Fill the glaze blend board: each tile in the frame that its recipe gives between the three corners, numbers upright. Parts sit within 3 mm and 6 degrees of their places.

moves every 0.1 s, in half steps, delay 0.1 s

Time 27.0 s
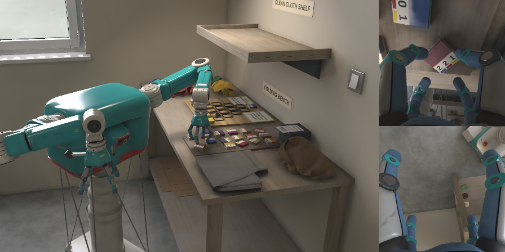C522 R429668535500600500565500576126t500427623i572500623m500572623r428500623e360631524 L515693678500600500593500464054t500534623i533500623m500466623r466500623e519626749

L498528502
L498526500t500496500i496500500m500504500r504500500
L498518500t500490500i495500500m500510500r510500500
L500508500t500495500i495500500m500505500r505500500
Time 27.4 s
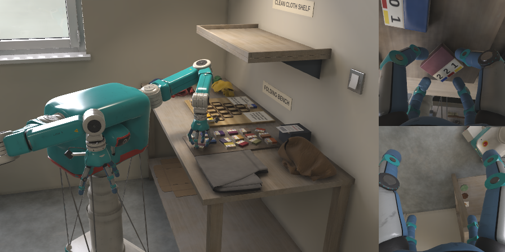C522 R429667535500600500565500576126t500427623i572500623m500572623r428500623e360631524 L515698678500600500593500464051t500532623i532500623m500467623r468500623e520627748

L500502502t500495500i495500500m500505500r505500500
Lt500501500i495500500m500500499r500500499
Lt500497499i496500499m500505499r505500499
Lt500493498i491500497m500511497r511500497
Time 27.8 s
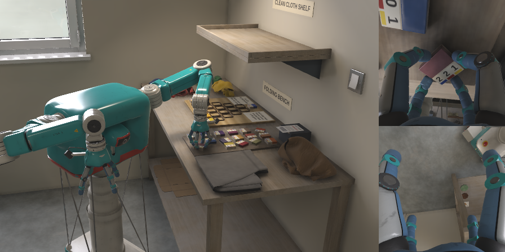C522 R429667535500600500565500576126t500427623i572500623m500572623r428500623e360631524 L515699678500600500593500464044t500528623i528500624m500471623r471500623e520627748

L498496502t500488496i486500495m500516495r516500495
L498482502i486500494m500516494r516500494
L500466502
L504456508498502500500
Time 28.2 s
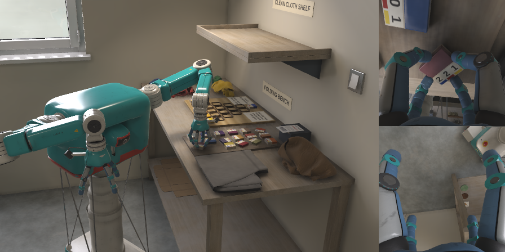C522 R429668535500600500565500576126t500427623i572500623m500572623r428500623e360631524 L515695678500600500593500464041t500527623i527500623m500472623r473500623e519627749

L508456520498504500500
L514466542500508500500
L521478562500514500500
L529490582500518500500
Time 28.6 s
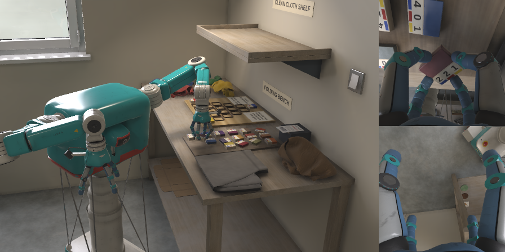C522 R429668535500600500565500576126t500427623i572500623m500572623r428500623e360631524 L519689687500600500591500458041t500527623i527500623m500472623r473500623e510625758

L535496598500520498500
L535498604502520498500e415502563
L535498604502522500500e419506553
L535498604500522500500e424504541
